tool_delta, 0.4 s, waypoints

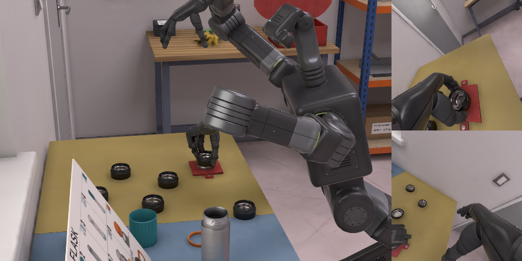R -34 448 1757, 0 100 0, -100 0 -1, 96, tips 15 -12 123, 21 106 124, 4 106 125, -13 107 122, -28 104 102. L 26 754 1634, 0 100 0, 57 0 -82, 52, tips 15 -12 124, 24 -78 125, 6 -79 126, -10 -43 56, -22 -41 51. Base. Camera 794, 0 38 93, 100 0 0

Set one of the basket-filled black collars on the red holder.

R500500500500500500500 L499499505500500500485t501478497i499511498m500509498r500500500l501501501 B500500500
